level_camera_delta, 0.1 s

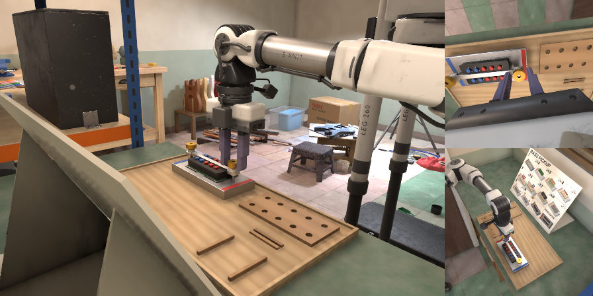R 25 241 627, 0 100 0, 72 0 -69, 32. Camera 316, 0 32 95, 100 -1 0

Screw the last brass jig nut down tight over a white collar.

R500500500500443500500
